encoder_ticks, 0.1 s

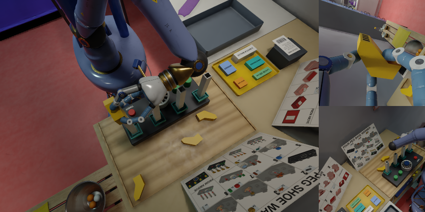R joints -38 28 -10 106 -57 98 -30, 444 -27 308, -2 -97 -23, 21 22 -95, 39, tips 0 -27 146, 25 13 146, -24 14 146. Torso joints 520. Base. Camera 660 16 726, -37 14 -92, 48 88 -6
1621,2361,1930,3260,1405,3163,1709,39,0,-27,146,25,13,146,-24,14,146,520,0,0,2048

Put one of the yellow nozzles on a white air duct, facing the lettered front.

1622,2370,1929,3254,1411,3167,1716,24,0,-26,145,19,11,145,-19,13,144,520,0,0,2048
